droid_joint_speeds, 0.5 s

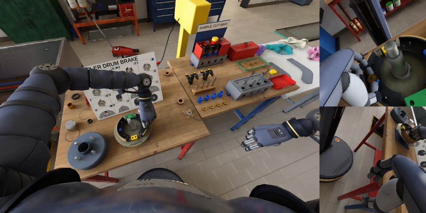R joints 76 97 -100 115 121 -67 -97, 290 -379 986, 0 0 -100, -18 98 0, 36, tips 15 21 124, 24 72 126, 6 72 125, -10 40 66, -21 39 59. L joints 80 27 -108 89 118 -82 -99, 389 111 932, -7 16 -98, 93 38 0, 5, tips 18 -32 107, 18 -60 108, 7 -45 65, -10 -42 58, -22 -41 53. Torso joints 801. Base. Head 4 56. Camera 121 5 1500, 56 4 -83, 7 -100 0

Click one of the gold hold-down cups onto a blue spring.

[0.00, 0.00, 0.00, 0.00, 0.00, 0.00, 0.00, 0.62, 0.000, 0.000, 0.000, 0.000, 0.000, 0.000, 0.000, 0.000, 0.000, 0.000, 0.000, 0.000, 0.000, 0.000, 0.000, 0.04, 0.02, 0.03, 0.04, 0.02, -0.03, 0.03, 0.97, 0.000, 0.000, 0.000, 0.000, 0.000, 0.000, 0.000, 0.002, 0.004, 0.000, 0.002, 0.002, 0.000, 0.000, 0.000, 0.000, 0.000, 0.000, 0.000, 0.00, 0.00]
